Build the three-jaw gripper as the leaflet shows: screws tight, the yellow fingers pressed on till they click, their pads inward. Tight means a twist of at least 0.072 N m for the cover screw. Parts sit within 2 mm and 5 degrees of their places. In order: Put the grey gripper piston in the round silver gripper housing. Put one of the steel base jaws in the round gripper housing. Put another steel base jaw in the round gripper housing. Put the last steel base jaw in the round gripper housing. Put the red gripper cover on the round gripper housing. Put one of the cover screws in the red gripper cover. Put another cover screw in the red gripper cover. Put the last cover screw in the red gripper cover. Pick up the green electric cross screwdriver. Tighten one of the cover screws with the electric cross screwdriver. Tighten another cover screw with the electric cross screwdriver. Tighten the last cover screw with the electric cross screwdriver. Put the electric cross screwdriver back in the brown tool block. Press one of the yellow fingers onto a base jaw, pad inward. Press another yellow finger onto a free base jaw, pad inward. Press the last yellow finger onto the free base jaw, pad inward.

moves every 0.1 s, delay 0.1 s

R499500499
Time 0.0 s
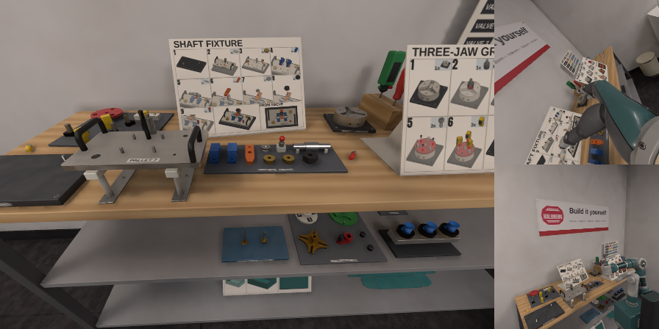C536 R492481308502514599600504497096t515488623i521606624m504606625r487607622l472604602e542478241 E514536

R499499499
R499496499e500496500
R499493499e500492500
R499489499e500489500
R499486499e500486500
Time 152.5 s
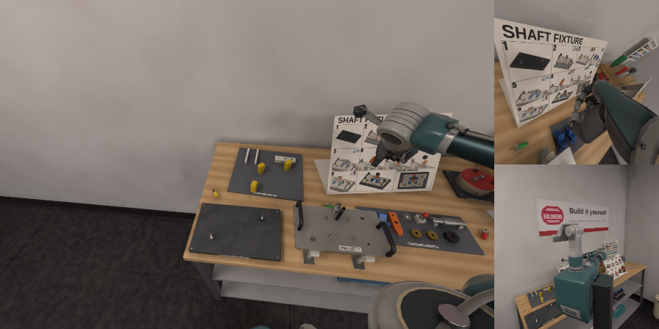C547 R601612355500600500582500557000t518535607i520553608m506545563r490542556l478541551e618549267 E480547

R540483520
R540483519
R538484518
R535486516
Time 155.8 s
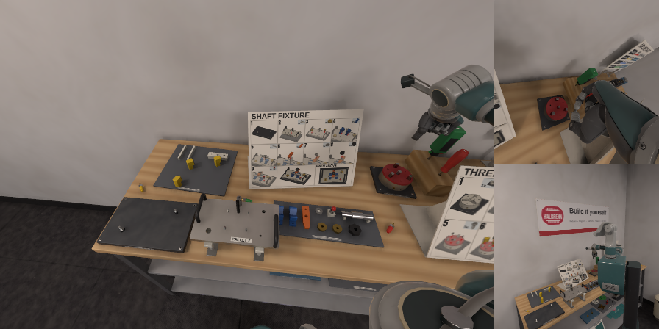C547 R630601369500600500582500557000t518535607i520553608m506545563r490542556l478541551e618551270 E480547

B489476500
B491480500
B493485500
B495491500
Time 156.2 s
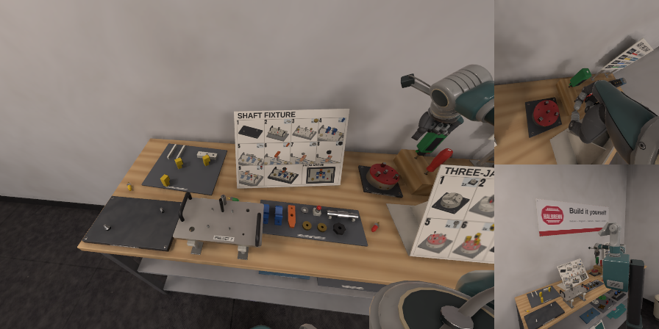C547 R630601369500600500582500557000t518535607i520553608m506545563r490542556l478541551e616551271 E480547

B498496500
hold
hold
hold
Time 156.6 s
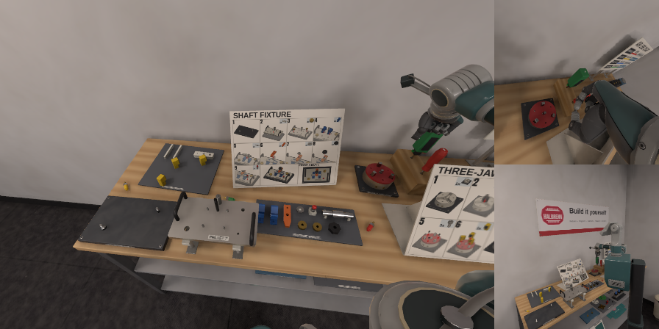C547 R630601369500600500582500557000t518535607i520553608m506545563r490542556l478541551e617551271 E480547

hold
hold
hold
hold
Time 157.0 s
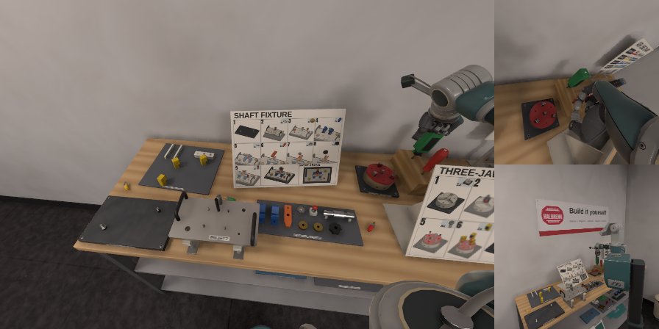C547 R630601370500600500582500557000t518535607i520553608m506545563r490542556l478541551e617551271 E480547

R499502498500502500500
R499505498500503500500
R499508498501505499500
R499509498501506499500
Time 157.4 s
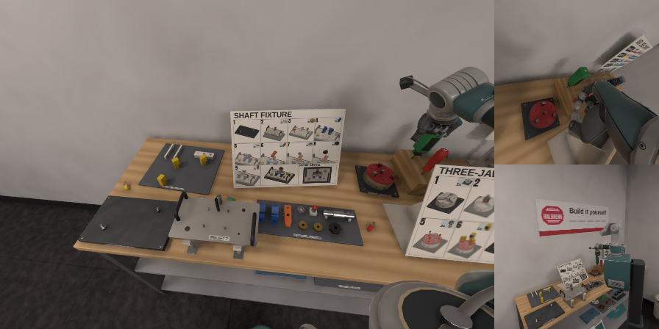C547 R630602369500600500584500555000t518535607i520553608m506545563r490542556l478541551e617551271 E480547

R499512498501508499500
R499514498501509500500
R499516498500510500500
R499516498500510499500
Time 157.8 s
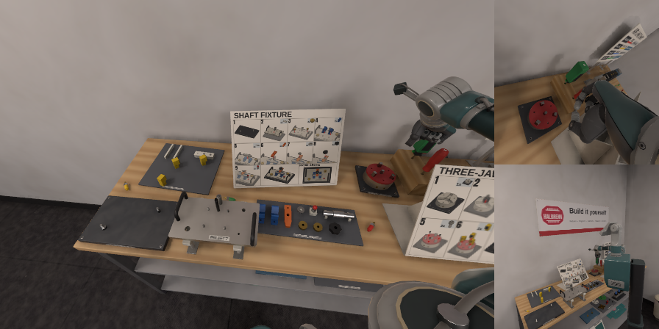C547 R630608369501600501590499544000t518535607i520553608m506545563r490542556l478541551e616552273 E480547

R499516498501510499500
R499516498501509499500
R499516498501509499500
R499516498501510499500
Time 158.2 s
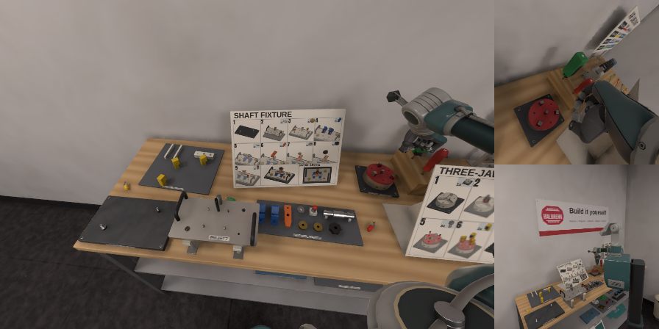C547 R630616369502600502595497531000t518535607i520553608m506545563r490542556l478541551e615555276 E480547

R498516498501510499500
R499515498501510499500
R499515498500510499500
R499516498500510499500
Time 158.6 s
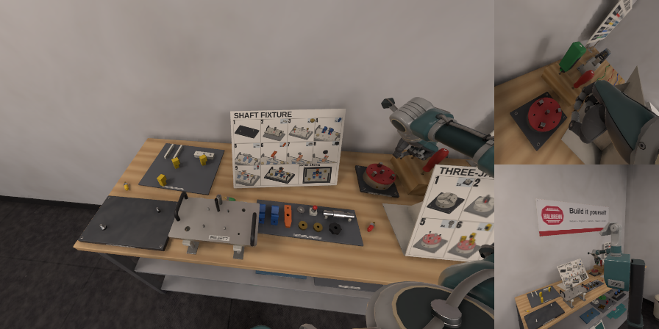C547 R630622369504600503598496517000t518535607i520553608m506545563r490542556l478541551e613558280 E480547

R498516498501510500500
R499516498501510500500
R499516498501509499500t502507496i500494496
R499516498501509499500
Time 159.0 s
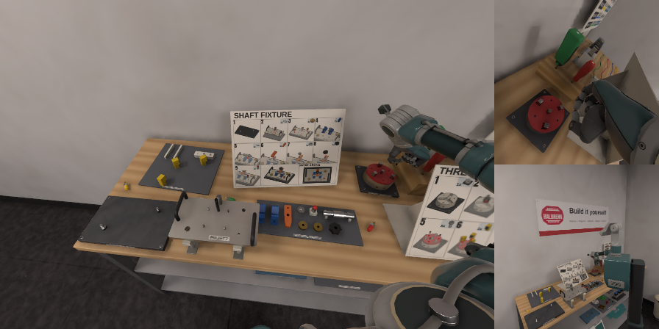C547 R630631369505600503600495501000t518535607i520553608m506545563r490542556l478541551e611563285 E480547

R499517498501510499500
R499518498501510499500
R499521498500507499500
R499523498500504500500
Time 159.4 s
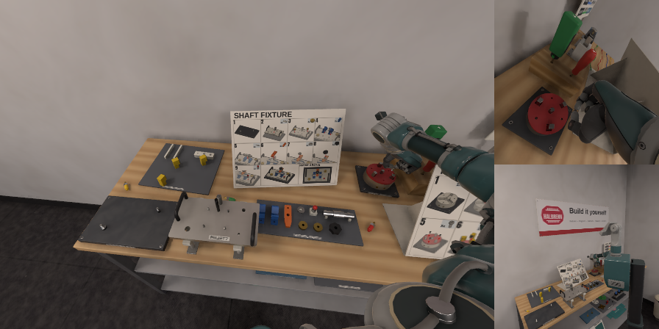C547 R630638368507600503599494489000t519534607i519553608m506545563r490542556l478541551e609567288 E480547

R499521498
R499517498501501500500
R499512499
R499508498
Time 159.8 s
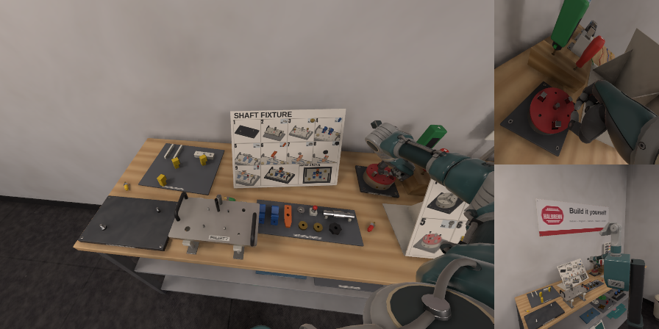C547 R630647368507600504599494486000t520534607i519553608m506545563r490542556l478541551e606571291 E480547

R499504498
hold
hold
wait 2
Rt499507496
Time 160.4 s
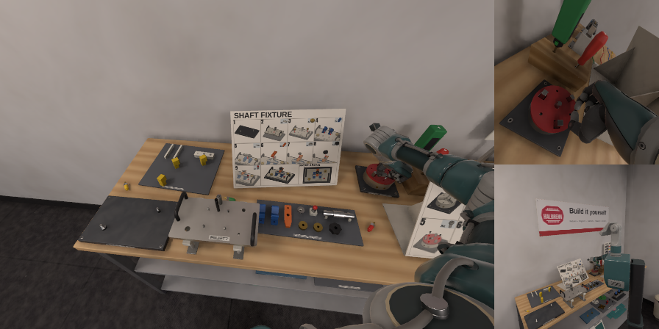C547 R630648368507600504599494486000t520534607i519553608m506545563r490542556l478541551e606572291 E480547

R499498499
hold
hold
R499499499
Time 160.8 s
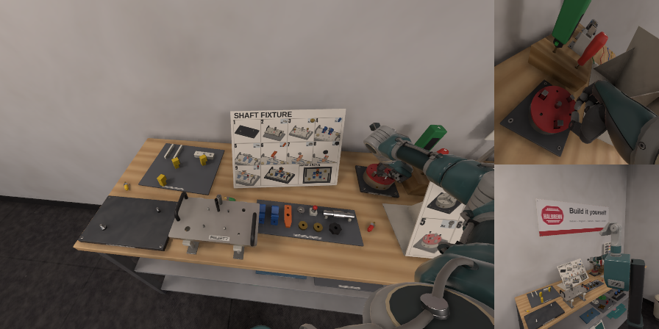C547 R630648368507600504599494486000t518534607i519553608m506545563r490542556l478541551e606572291 E480547

hold
hold
R498502498
R497505498
